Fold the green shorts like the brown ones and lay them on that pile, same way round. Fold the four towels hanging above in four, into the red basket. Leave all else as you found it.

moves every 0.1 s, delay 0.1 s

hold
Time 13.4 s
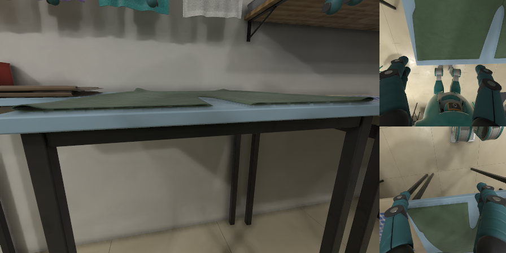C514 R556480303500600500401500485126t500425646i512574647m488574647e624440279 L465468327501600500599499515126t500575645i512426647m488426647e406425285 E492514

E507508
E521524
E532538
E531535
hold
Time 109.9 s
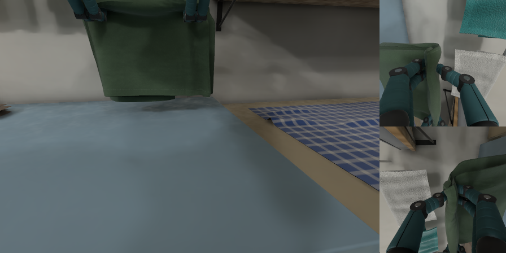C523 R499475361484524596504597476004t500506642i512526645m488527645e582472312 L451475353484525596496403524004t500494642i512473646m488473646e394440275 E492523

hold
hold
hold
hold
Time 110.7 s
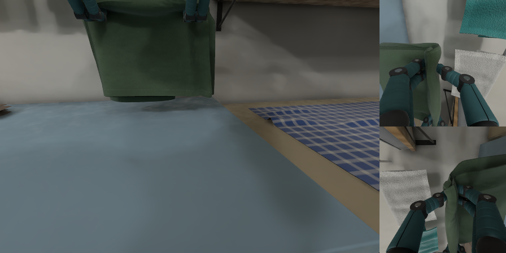C523 R499475361484524596504597476004t500506642i512526645m488527645e582472312 L451475353484525596496403524004t500494642i512473646m488473646e394440275 E492523

B500504500
B500507500
B500509500
B500511500
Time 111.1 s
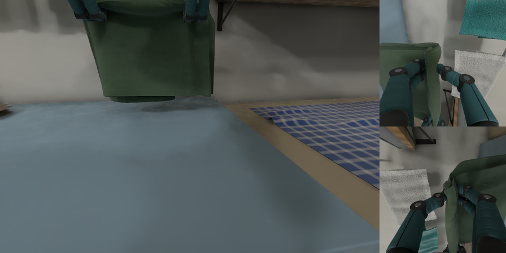C523 R499475361484524596504597476004t500506642i512526645m488527645e582472312 L451475353484525596496403524004t500494642i512473646m488473646e394440275 E491523

B500513500
B500516501
B500518501
B500520500
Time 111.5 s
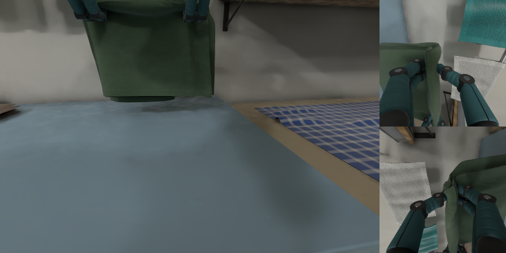C523 R499475361484524596504597476004t500506642i512526645m488527645e582472312 L451475353484525596496403524004t500494642i512473646m488473646e394440274 E492523

B500522500
B500524500
B500526500
B500527500
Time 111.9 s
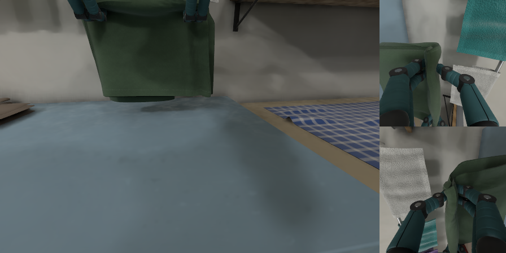C523 R499475361484524596504597476004t500506642i512526645m488527645e581472311 L451475353484525596496403524004t500494642i512473646m488473646e392440274 E492523

B500529501
B500531501
B500533500
B500534500
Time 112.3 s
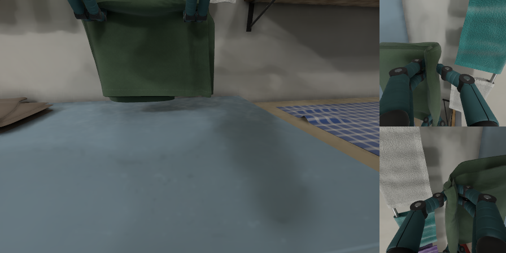C523 R499475361484524596504597476004t500506642i512526645m488527645e582472312 L451475353484525596496403524004t500494642i512473646m488473646e394440275 E492523

B500535501
B500536501
B500537500
B500538500
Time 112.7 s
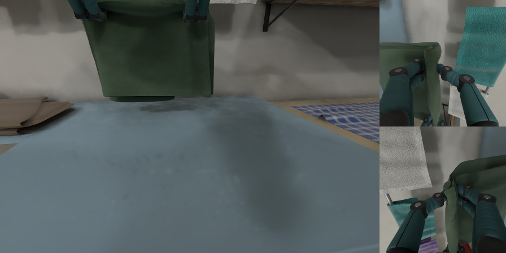C523 R499475361484524596504597476004t500506642i512526645m488527645e582472312 L451475353484525596496403524004t500494642i512473646m488473646e394440275 E492523

B500539501
B501539501
B501539500
B500540500
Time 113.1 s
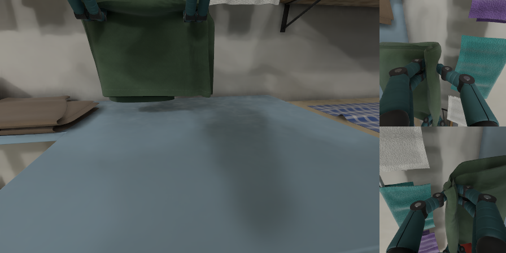C523 R499475361484524596504597476004t500506642i512526645m488527645e581472311 L451475353484525596496403524004t500494642i512473646m488473646e392440274 E492523

B500540501
B500540501
B500540500
B500539500
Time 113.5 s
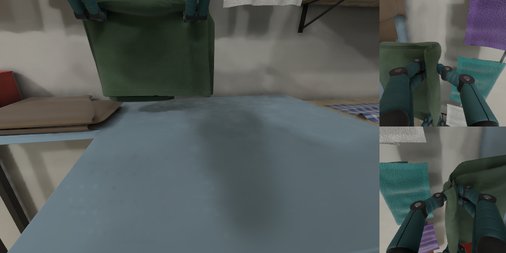C523 R499475361484524596504597476004t500506642i512526645m488527645e583472312 L451475353484525596496403524004t500494642i512473646m488473646e394440275 E492523

B500539501
B500539501
B500538500
B500537500
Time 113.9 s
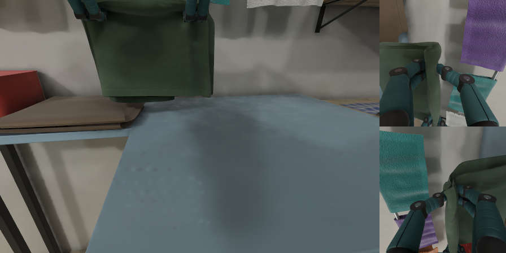C523 R499475361484524596504597476004t500506642i512526645m488527645e581472311 L451475353484525596496403524004t500494642i512473646m488473646e392440274 E492523

B500536501
B500535501
B500533500
B500532500
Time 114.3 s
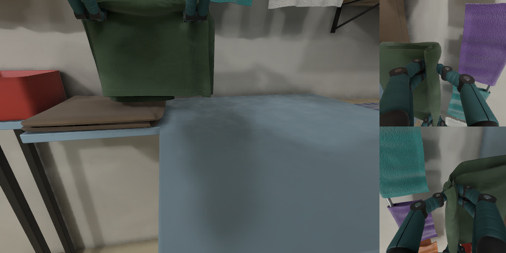C523 R499475361484524596504597476004t500506642i512526645m488527645e581472311 L451475353484525596496403524004t500494642i512473646m488473646e392440274 E492523

B500530501
B500529501
B500527500
B500525500
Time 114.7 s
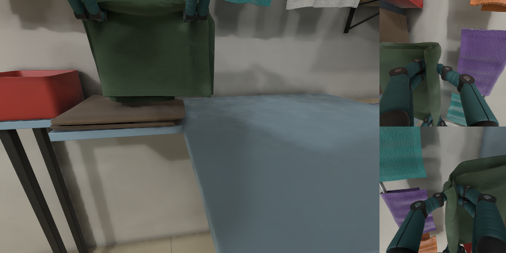C523 R499475361484524596504597476004t500506642i512526645m488527645e582472312 L451475353484525596496403524004t500494642i512473646m488473646e394440275 E492523

B500523500
B500521500
B500520500
B500518501
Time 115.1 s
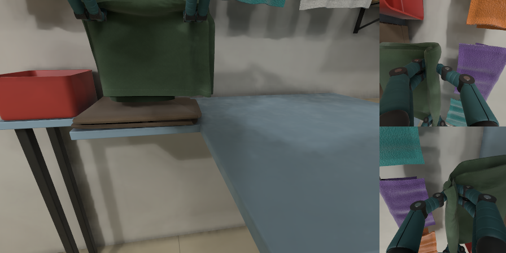C523 R499475361484524596504597476004t500506642i512526645m488527645e583472312 L451475353484525596496403524004t500494642i512473646m488473646e394440275 E492523

B500515501
B500512500
B500510500
B500508500
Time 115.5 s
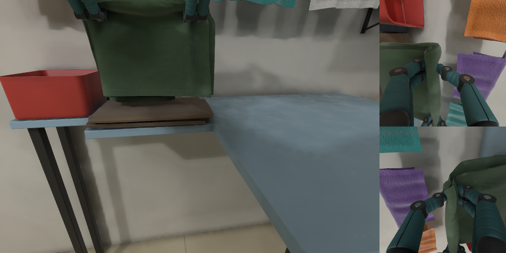C523 R499475361484524596504597476004t500506642i512526645m488527645e583472312 L451475353484525596496403524004t500494642i512473646m488473646e394440275 E492523

B500506500
hold
hold
hold
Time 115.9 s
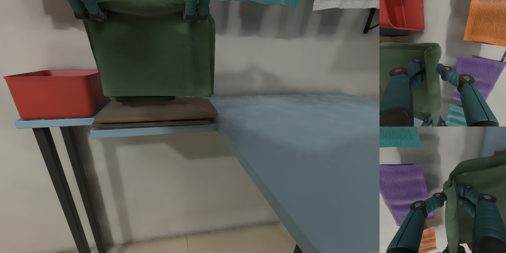C523 R499475361484524596504597476004t500506642i512526645m488527645e583472312 L451475353484525596496403524004t500494642i512473646m488473646e394440275 E492523

hold
hold
hold
hold
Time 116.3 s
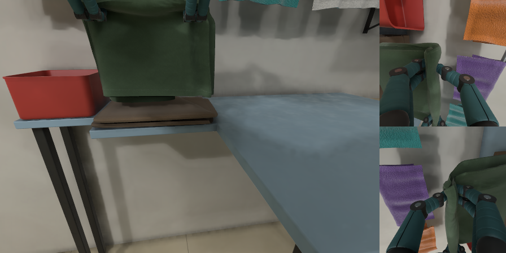C523 R499475361484524596504597476004t500506642i512526645m488527645e583472312 L451475353484525596496403524004t500494642i512473646m488473646e394440275 E492523

hold
R500500503 L500500503
R499500506 L499500506
R499501507 L499501507
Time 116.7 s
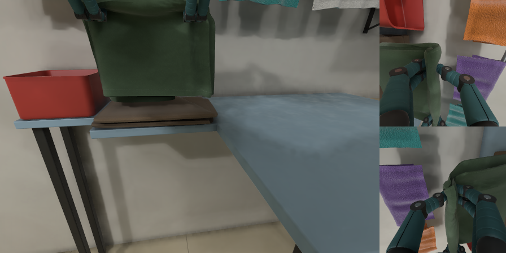C523 R499475362484524596504597476004t500506642i512526645m488527645e582472312 L451475354484525596496403524004t500494642i512473646m488473646e394440275 E492523

R499501508501500500500 L499501508
R499501509 L499500509501500500500
R499501509 L498500509
R499501510 L498501510501501500500
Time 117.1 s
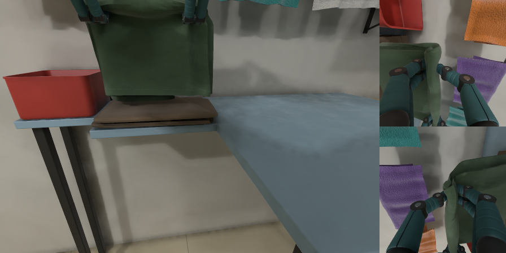C523 R498476365484523596504597477004t500506642i512526645m488527645e582473312 L451476357484524596496403524004t500494642i512473646m488473646e394441275 E492523

R498501511501500500500 L498501511
R498500512 L498501512
R499500513501501500500 L498500513501500501500
R499500513 L498500513e504500503
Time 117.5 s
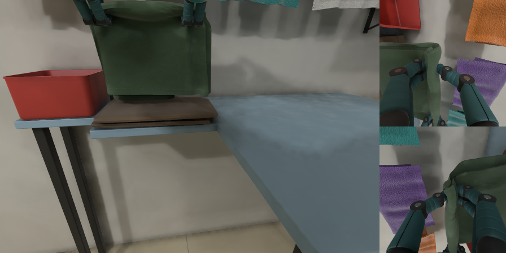C523 R497476371484523596504597478004t500506642i512526645m488527645e581473312 L450476363485523596496403523004t500494642i512473646m488473646e395443277 E492523

R498501513501500500500 L498501513501500500500e504500503
R498500513 L498500514e503502503
R499501514501500500500 L498501514501501500500e503503503
R498500514 L498500514
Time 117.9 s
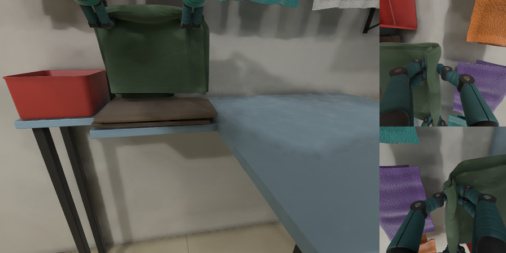C523 R496477376485522596504598478004t500506642i512526645m488527645e580473312 L449477368484522596497403522004t500494642i512473646m488473646e396443278 E492523

R498501514501500500500 L498500514501500500500
R498500515 L498500514501500500500
R499501515501500500500 L498501514
R499500514 L498501514501500500500
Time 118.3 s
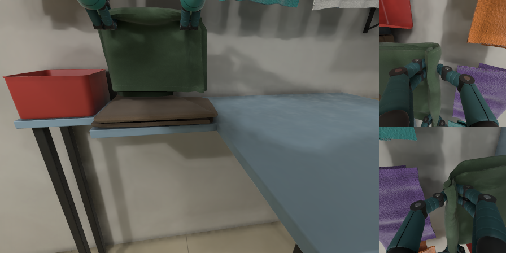C523 R495477383485521597503598479004t500506642i512526645m488527645e577474313 L448477375485521597497402521004t500494642i512473646m488473646e398445280 E492523

R498500514501500501500 L498500514
R498500514 L498500514501500501500
R499500513501500500500 L498500513e505501504
R499500513 L498501513501500500500e505500504
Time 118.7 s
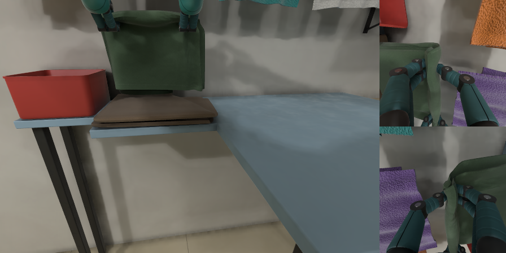C523 R494477389485520597503598480004t500506642i512526645m488527645e576474313 L447477381485520597497402520004t500494642i512473646m488473646e400446281 E492523

R499500512501500500500 L498500513
R499501512 L498500512501500500500
R499500511501500500500 L498500511
R499500510 L498500510
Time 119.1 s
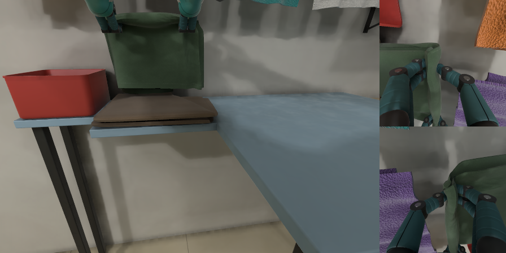C523 R493477395485519597503598481004t500506642i512526645m488527645e573474314 L446477387485519597497402519004t500494642i512473646m488473646e402447283 E492523

R499500510501500500500 L498500510501500500500e506498503
R499500509 L498500509
R499500508 L499499508
R499500507501500500500 L499500507
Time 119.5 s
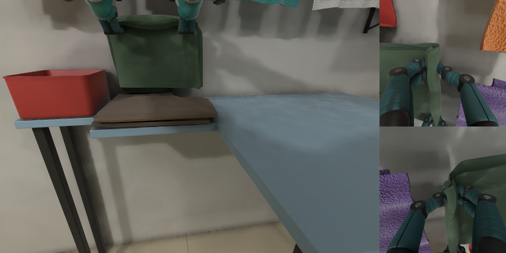C523 R493477399485518597503598482004t500506642i512526645m488527645e571474314 L445477392485518597497402518004t500494642i512473646m488473646e405447285 E492523

R500499506 L499500506e504499502
R500499504 L500500504e503498501
L500499501e502499501
hold
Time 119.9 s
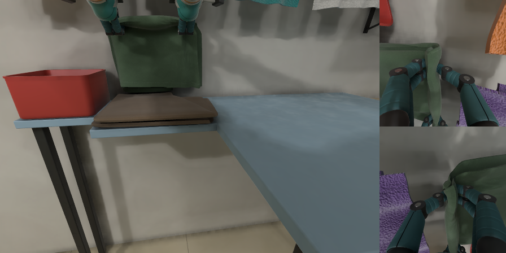C523 R492477401485517597503598483004t500506642i512526645m488527645e570474314 L445477394485518597497402518004t500494642i512473646m488473646e406447285 E492523

hold
hold
hold
hold
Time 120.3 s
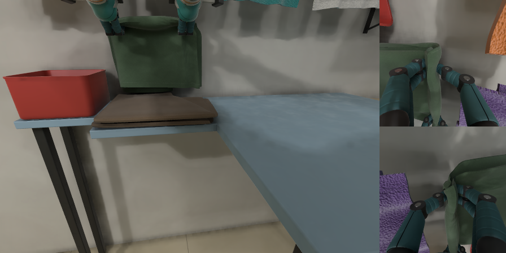C523 R492478401485517597503598483004t500506642i512526645m488527645e570474314 L445477394485518597497402518004t500494642i512473646m488473646e406447285 E492523

hold
hold
hold
hold
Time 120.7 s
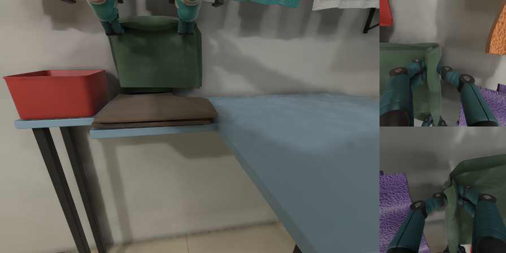C523 R492477401485517597503598483004t500506642i512526645m488527645e570474314 L445477394485518597497402518004t500494642i512473646m488473646e406447285 E492523

hold
hold
hold
hold
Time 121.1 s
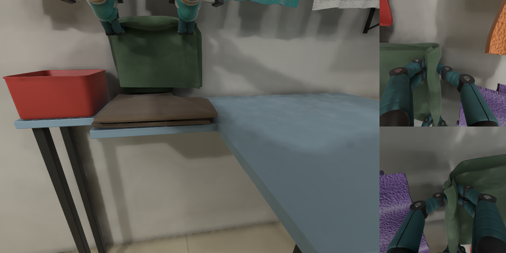C523 R492477401485517597503598483004t500506642i512526645m488527645e570474314 L445477394485518597497402518004t500494642i512473646m488473646e406447285 E492523

hold
hold
hold
hold
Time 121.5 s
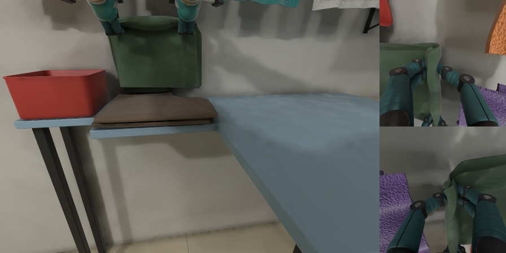C523 R492477401485517597503598483004t500506642i512526645m488527645e570474314 L445477394485518597497402518004t500494642i512473646m488473646e406447285 E492523

hold
hold
hold
R500501498 L499501498
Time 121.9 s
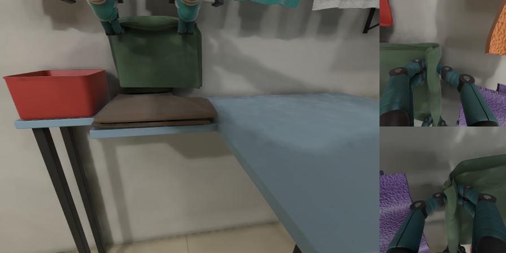C523 R492477401485517597503598483004t500506642i512526645m488527645e570474314 L445477394485518597497402518004t500494642i512473646m488473646e406447285 E492523

R500502496 L499503496e498497498
R500504495499500500500 L498504495e500492499
R500504495 L499503495e499492498
R500505495 L500505495500501500500e501492498
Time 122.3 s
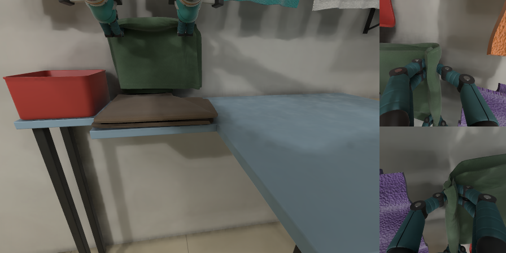C523 R492479400484518597503598482004t500506642i512526645m488527645e571475314 L444479392485518597497402518004t500494642i512473646m488473646e406445284 E492523

R500505494500501500500 L500504495e502490498
R501507494499501500500 L500506494499500500500e502493499
R501507495499500500500 L500507494e502494499
R501508495 L501508495499500500500e504494500
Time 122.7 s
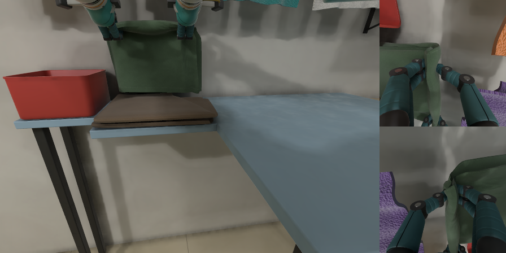C523 R492481397485519597502598481004t500506642i512526645m488527645e571476314 L444481390485519597497402518004t500494642i512473646m488473646e406443284 E492523

R501510494499500499500 L501510494e504494500
R501507494 L501508494499500500500e506491500
R501509494499500500500 L501509493e509488500
R501509494 L502509493e511486500
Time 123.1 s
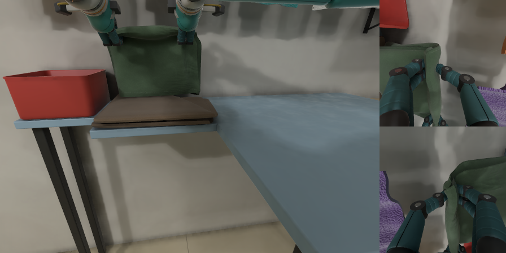C523 R492485395485520597503598480004t500506642i512526645m488527645e572477313 L445485388485520597497402520004t500494642i512473646m488473646e408440284 E492523

R502509493 L502509493499500500500e512486500
R501508492500500500500 L502508493e512487500
R501510492 L502511492499500500500e514489501
R501508493499500500500 L501509492499500500500e513488500
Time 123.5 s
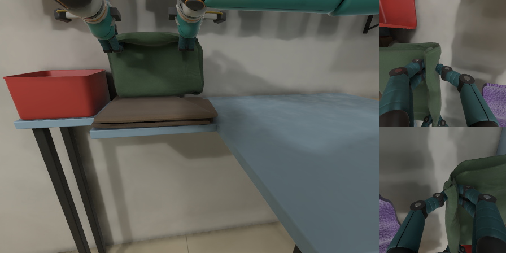C523 R493489392485521597503598479004t500506642i512526645m488527645e574480313 L445489384485521597497402521004t500494642i512473646m488473646e415433284 E492523

R501509492 L501509493e512490500
R501508493499500500500 L501508493499500500500e512491500
R501509493 L502509493e513493501
R501508493 L501508493499500500500e512494501
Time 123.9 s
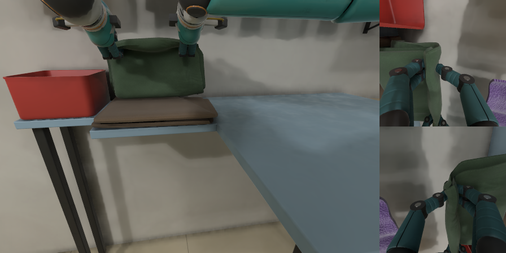C523 R494493389485523596503597477004t500506642i512526645m488527645e575482312 L446493382485523596497403522004t500494642i512473646m488473646e419430285 E492523

R501508493499500499500 L501508493e510494500
R500507494 L501508493499500500500e509497501
R500506494 L501507494e509497501
R501506494 L501506494499500500500e509495500
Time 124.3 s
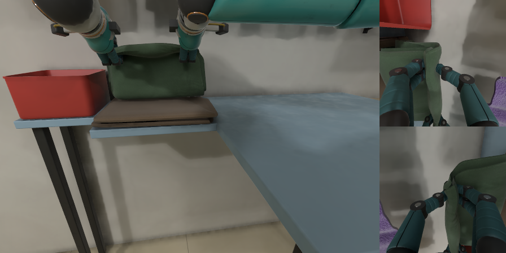C523 R494496386485524596504597476004t500506642i512526645m488527645e576483312 L446496379485524596496403523004t500494642i512473646m488473646e424427285 E492523

R501507494499500500500 L501506494e508496500
R501506495 L501506495e506499501
R501505496 L501505496e507499501
R501504496 L501505496499500500500e507497500
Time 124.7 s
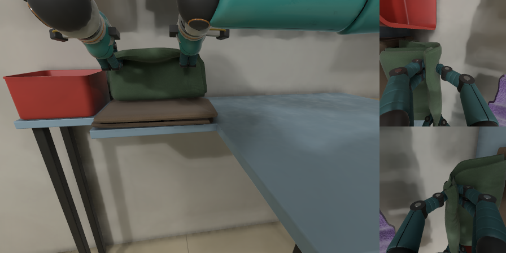C523 R494499383485525596504597475004t500506642i512526645m488527645e577485311 L446499376485525596496403524004t500493642i512473646m488473646e427426285 E492523

R500504496 L501504496e505498500
R500501498500500500500 Le503499500
hold
L500500500
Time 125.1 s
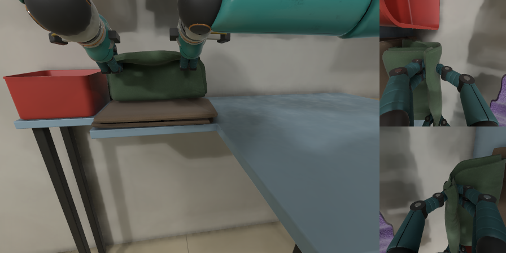C523 R495501382485526596504597475004t500506642i512526645m488527645e577485311 L447500375485525596496403525004t500493642i512473646m488473646e429426286 E492523

R500500500
hold
hold
hold
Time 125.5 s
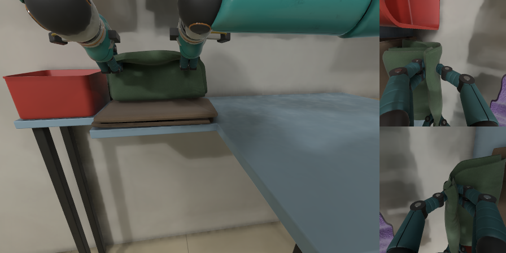C523 R495500382485526596504597475004t500506642i512526645m488527645e577485311 L447500375485525596496403525004t500493642i512473646m488473646e429426286 E492523

R500501499 L500501499
R500502498499500500500 L500503497
R501504497 L501504496499500500500e494502500
R501504497499500500500 L501504497e492503500
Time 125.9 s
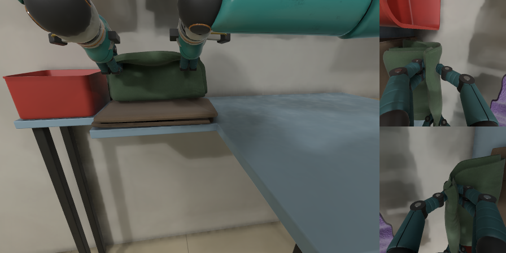C523 R494501382485526595504597474004t500506642i512526645m488527645e577486311 L447501374485525596496403525004t500493642i512473646m488473646e429426286 E492523

R501504496 L500504497499500499500e493503500
R501504496499500500500 L500504496e495502500
R500504496 L501503496499500500500e495502500
R500504497499500500500 L501504496e495502500
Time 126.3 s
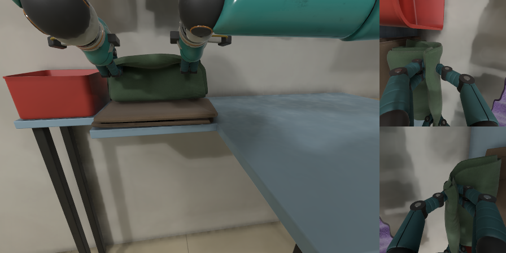C523 R495503380485528595504596473004t500506642i512526645m488527645e578487310 L447503372485527595496404527004t500493642i512473646m488473646e426428286 E492523

R500505497 L500504496499500500500e495505501
R500504496499500499500 L500504497e494503500
R500504496 L500504497499500500500e495503500
R501504496499500500500 L501504496e495503500
